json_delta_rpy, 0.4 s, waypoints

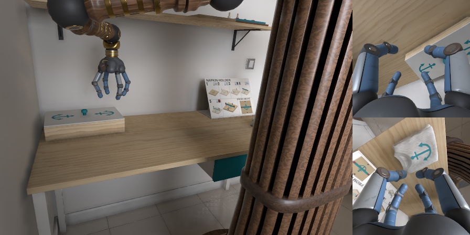R 464 -488 259, 0 14 -99, -35 93 13, 41, tips 0 -30 179, 30 0 179, 0 30 179, -29 0 179. L 585 494 237, 1 1 -100, -26 96 1, 99, tips 0 59 179, 59 0 179, 0 -59 179, -59 0 179. Base. Camera -528 668 498, 85 -41 -32, -41 -91 7

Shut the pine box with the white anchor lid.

{"right": {"position": {"x": 0.3, "y": 0.1, "z": -0.2}, "thumb": {"thumb_x": 0.0, "thumb_y": 0.2, "thumb_z": -0.1}, "index": {"index_x": 0.7, "index_y": -0.7, "index_z": 0.5}, "middle": {"middle_x": 0.0, "middle_y": 0.1, "middle_z": 0.2}, "ring": {"ring_x": -0.3, "ring_y": 0.0, "ring_z": 0.1}}, "left": {"position": {"x": -49.2, "y": -45.3, "z": 4.6}, "rotation": {"roll": -0.1, "pitch": 0.2, "yaw": -7.5}, "thumb": {"thumb_x": 0.0, "thumb_y": -0.2, "thumb_z": -0.4}, "index": {"index_x": -0.4, "index_y": 0.0, "index_z": -0.6}, "middle": {"middle_x": 0.0, "middle_y": -0.4, "middle_z": 0.1}, "ring": {"ring_x": -1.0, "ring_y": 0.0, "ring_z": -0.1}}, "base": {"forward": 0.0, "left": -0.1, "turn_left": 0.0}}
